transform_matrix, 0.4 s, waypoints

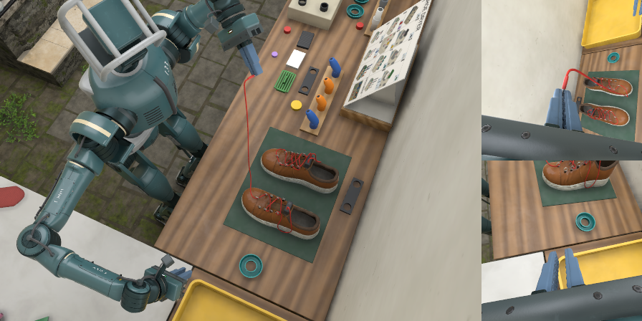R 422 -431 205, 22 55 -81, 97 -1 26, 12. L 432 32 604, 67 -47 -57, -65 0 -76, 2. Base. Camera 676 -530 1392, -20 38 -90, 90 43 -2
right matrix: -0.132 0.966 0.222 0.422 0.838 -0.011 0.546 -0.431 0.530 0.258 -0.808 0.205; gripper: 0.012
left matrix: -0.359 -0.647 0.673 0.432 -0.884 0.004 -0.468 0.032 0.300 -0.763 -0.573 0.604; gripper: 0.002
base: 0.000 0.000 0.000

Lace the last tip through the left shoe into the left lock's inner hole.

right matrix: -0.133 0.966 0.222 0.421 0.838 -0.010 0.545 -0.432 0.529 0.258 -0.808 0.204
left matrix: -0.384 -0.688 0.615 0.443 -0.847 -0.002 -0.531 -0.072 0.367 -0.725 -0.582 0.603; gripper: 0.000
